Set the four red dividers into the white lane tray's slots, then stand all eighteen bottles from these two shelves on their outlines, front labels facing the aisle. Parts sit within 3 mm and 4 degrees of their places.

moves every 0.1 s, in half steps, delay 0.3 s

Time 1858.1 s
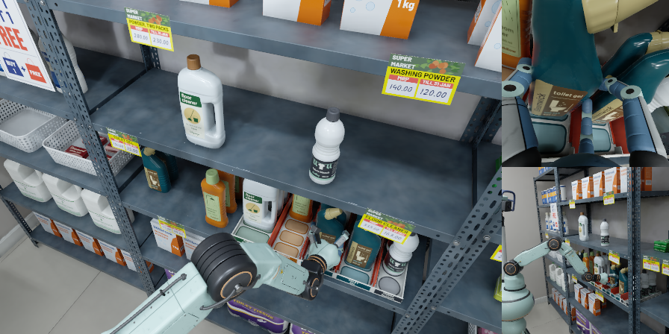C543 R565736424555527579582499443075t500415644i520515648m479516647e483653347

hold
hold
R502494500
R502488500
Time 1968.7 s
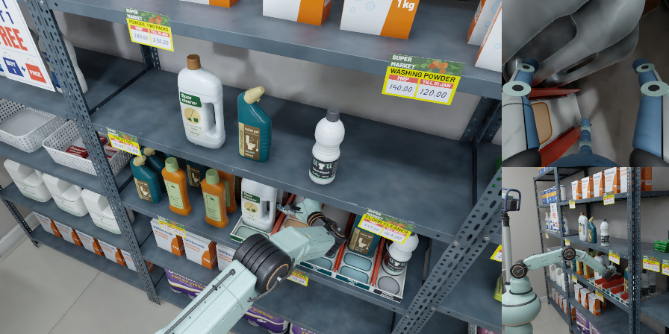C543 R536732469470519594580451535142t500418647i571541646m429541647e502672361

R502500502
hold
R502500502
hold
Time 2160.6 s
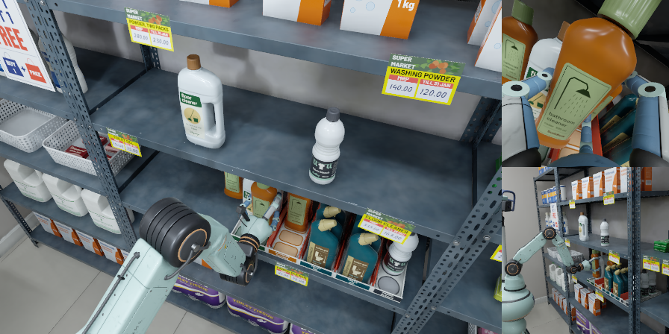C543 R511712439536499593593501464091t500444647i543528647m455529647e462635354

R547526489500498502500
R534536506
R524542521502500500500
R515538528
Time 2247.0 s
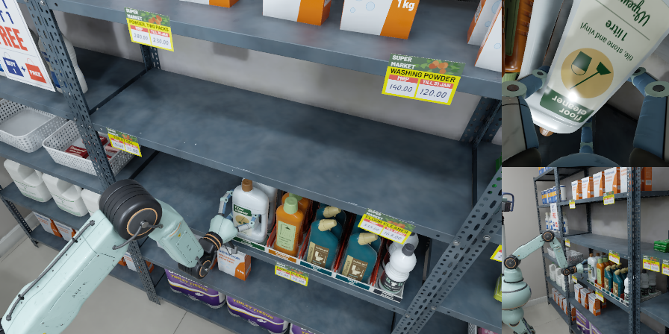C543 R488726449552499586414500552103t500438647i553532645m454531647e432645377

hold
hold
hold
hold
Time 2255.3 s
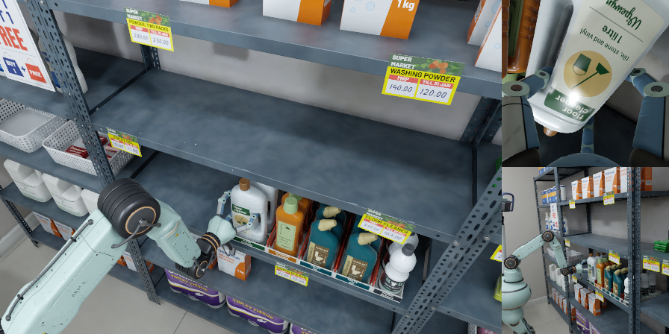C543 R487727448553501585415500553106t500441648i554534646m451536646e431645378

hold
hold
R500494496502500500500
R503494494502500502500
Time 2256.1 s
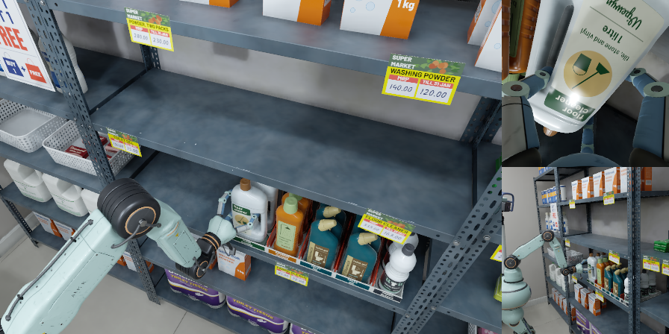C543 R488726447553501585415498553106t500441648i554534646m451536646e431645377

hold
hold
hold
hold
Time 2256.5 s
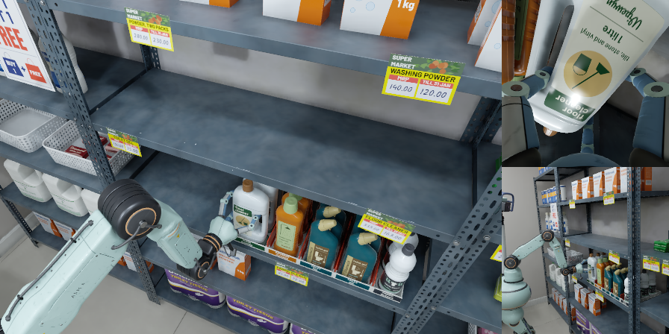C543 R489726446553501585416496553106t500441648i554534646m451536646e432644376

hold
R496496498
hold
hold
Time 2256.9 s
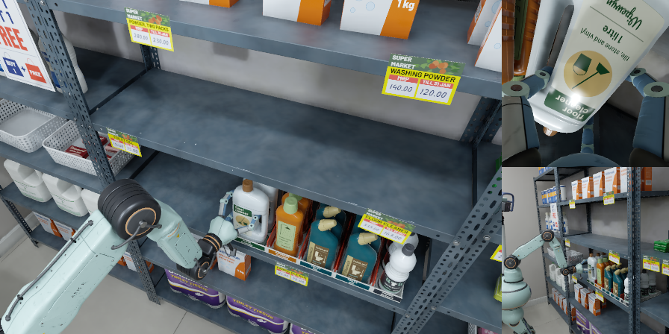C543 R488726446553501585416496553106t500441648i554534646m451536646e432644376

hold
R500498500498500498500
hold
R500500498
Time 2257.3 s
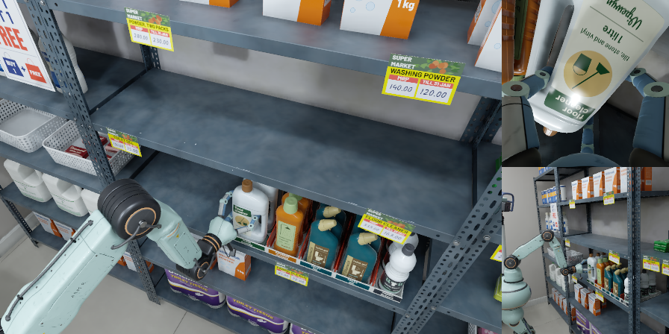C543 R488726446553501585416496553106t500441648i554534646m451536646e432644376

R500500498498500498500
hold
hold
hold
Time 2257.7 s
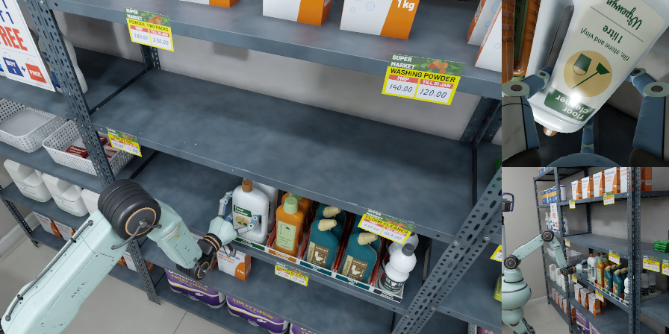C543 R488727446553501585415496553106t500441648i554534646m451536646e432645377

hold
hold
R498502500500500500500t500509500i496495500m503495500
R498506500t500501500i500500501m500500501
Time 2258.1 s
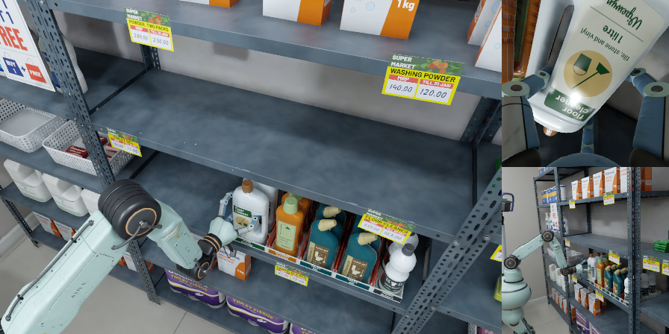C543 R488727446553502585415497553106t500441648i554534646m451536646e432645376

R496502500t500498500i502501500m498501500
R494502501t500496500i504502500m496501500
Rt500491500i509503500m489503500
R494502503t500491499i507502500m489501500
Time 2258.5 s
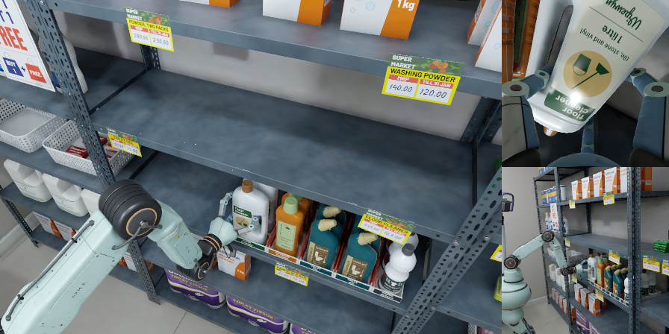C543 R488728446553501585416496553107t500440648i554534646m451537646e432645377

Rt500492498i503500500m492499500
R496500502t500498499i500498500m497497500
hold
hold
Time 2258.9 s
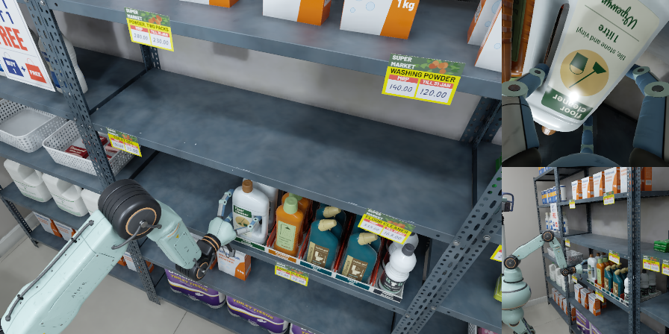C543 R487728447553502585415497553124t500431648i561537646m442539646e432645377

Rt500501500m500499500
hold
hold
hold
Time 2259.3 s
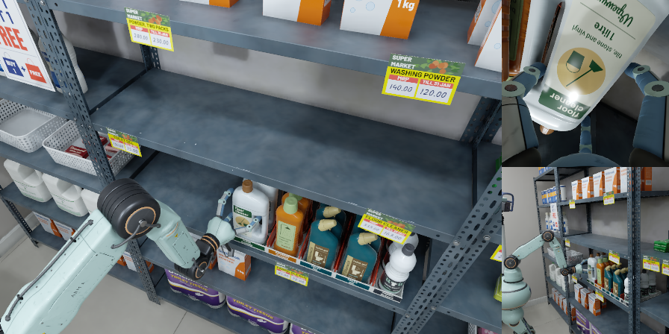C543 R487728447553502585415497553126t500429647i561535646m439536646e431645378

hold
R502500502
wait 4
R502500498
R500500496
R499500494
R497500492
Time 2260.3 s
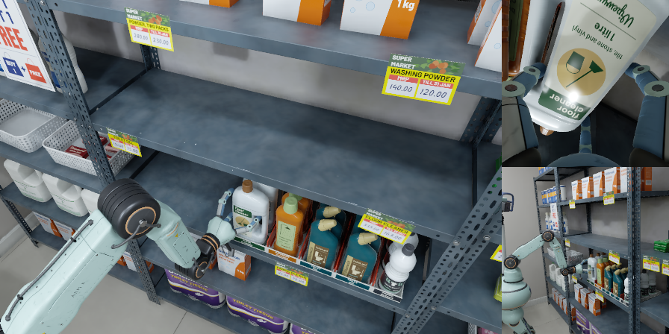C543 R487728447553502585415497553125t500430647i561535646m439536646e431645378

R497500490
R497498492
R498498498
hold
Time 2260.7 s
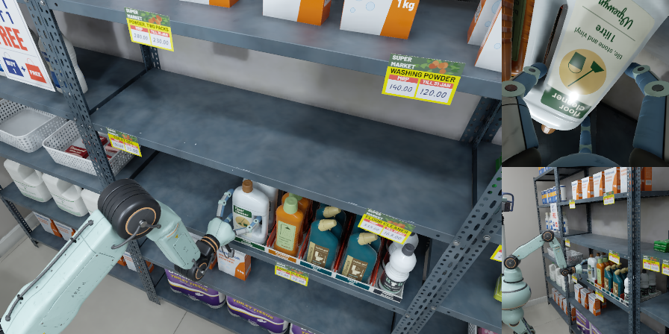C543 R487728446553502585416497553125t500430647i561535646m439536646e431645377

hold
hold
R499500494
R495500489
R494500485
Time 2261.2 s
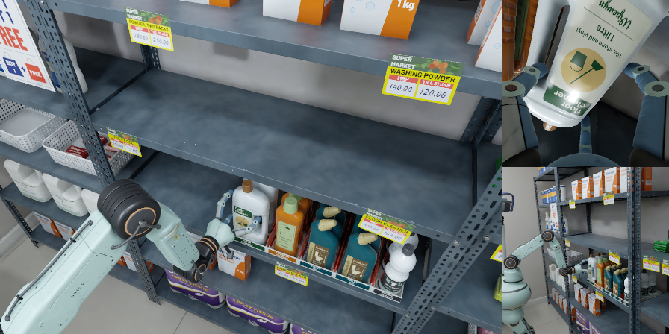C543 R486728445553502585416497553125t500430647i561535646m439536646e432645377

R494500485
R495500491
R498500498
hold
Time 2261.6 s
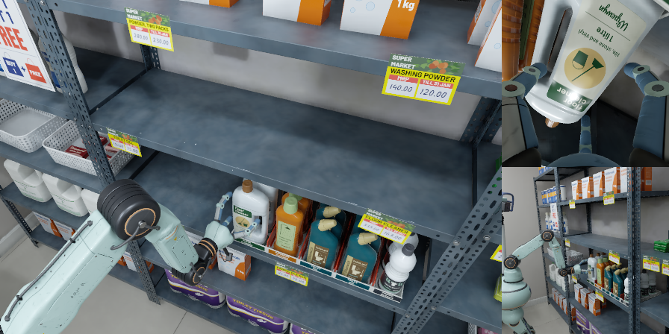C543 R485728443553502585416497553125t500430647i561535646m439536646e432644376

hold
R495500489
R490500481
R487500474
R487500472
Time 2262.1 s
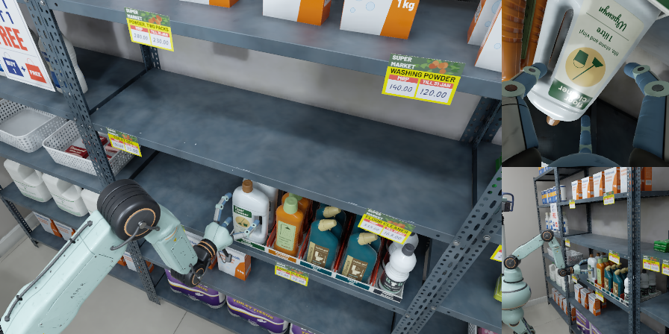C543 R485728442553502585415497553125t500430647i561535646m439536646e432644376

R492500481
hold
hold
hold
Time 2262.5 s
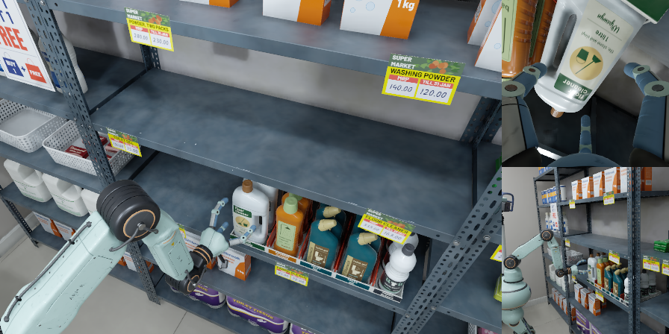C543 R482728436553502585416497553125t500430647i561535646m439536646e432643374

R490500481
R480500460
R471500438
R464500424
R463500419
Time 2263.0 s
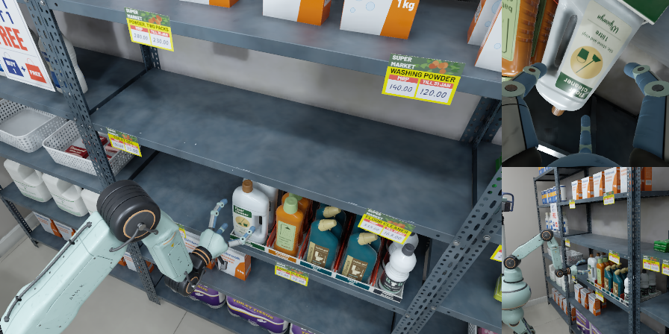C543 R481728434553502585416497553125t500430647i561535646m439536646e433642373

R464500424
R473502439
R482502460
R490500481
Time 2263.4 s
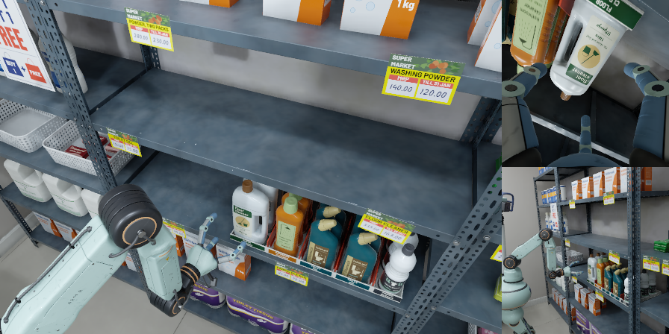C543 R473728419553502585416496553125t500430647i561535646m439536646e436641368

hold
hold
hold
hold
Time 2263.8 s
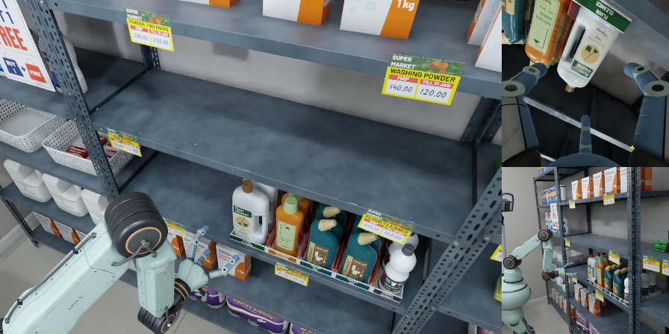C543 R469728410553502584416496554125t500430647i561535646m439536646e439641364

hold
hold
hold
hold
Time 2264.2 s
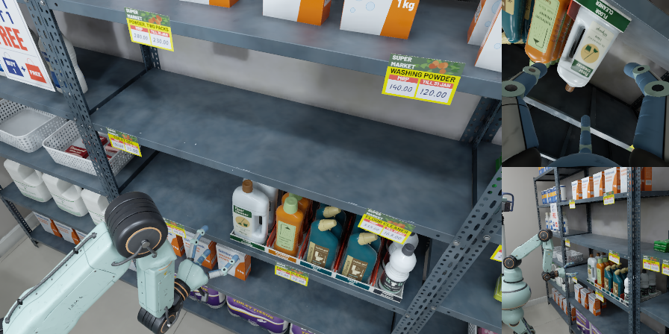C543 R469728409553502585415496553125t500430647i561535646m439536646e439641364

hold
hold
hold
